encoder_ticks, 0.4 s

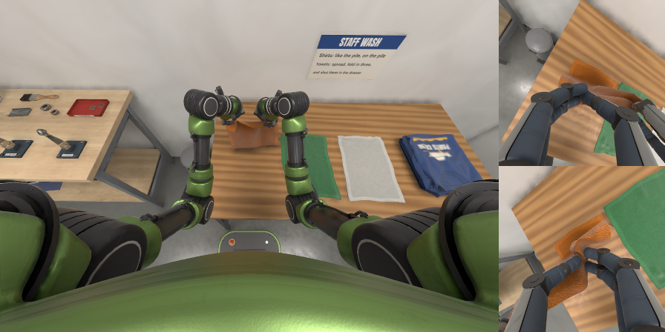R joints -12 18 118 26 -88 134, 607 -70 1101, 37 0 -93, -44 -88 -18, 2, tips 0 -9 142, 12 11 145, -12 10 145. L joints -13 18 125 26 -93 132, 584 67 1138, 43 0 -90, 36 -92 17, 0, tips 0 5 141, 12 -1 142, -12 -9 145. Torso joints 678. Base. Head 0 63. Camera 98 0 1663, 45 0 -89, 0 -100 0
1909,2257,3388,2341,1049,3570,2,0,-9,142,12,11,145,-12,10,145,1897,2256,3470,2348,989,3546,0,0,5,141,12,-1,142,-12,-9,145,678,0,0,2048,2047,2765

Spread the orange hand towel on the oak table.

1900,2186,3427,2344,1032,3596,0,0,8,134,12,-4,138,-12,-4,138,1886,2175,3516,2351,972,3587,0,0,-9,133,12,6,138,-12,9,137,678,0,0,2048,2047,2765
